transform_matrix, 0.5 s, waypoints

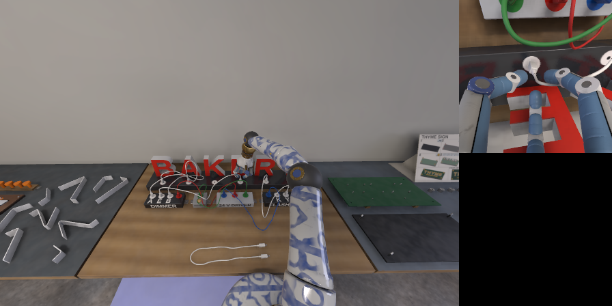R 677 68 105, 9 14 -99, 51 84 17, 26, tips 0 -20 147, 18 11 147, -18 11 147. Base. Camera 28 149 717, 82 -2 -58, -2 -100 0
matrix: -0.854 0.513 0.088 0.677 0.520 0.842 0.143 0.068 -0.001 0.168 -0.986 0.105; gripper: 0.026; thumb: 0.000 -0.020 0.147; index: 0.018 0.011 0.147; middle: -0.018 0.011 0.147
base: 0.000 0.000 0.000

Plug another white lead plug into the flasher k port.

matrix: -0.911 0.413 -0.012 0.592 0.413 0.909 -0.055 0.066 -0.012 -0.055 -0.998 0.169; index: 0.019 0.010 0.146; middle: -0.019 0.011 0.146
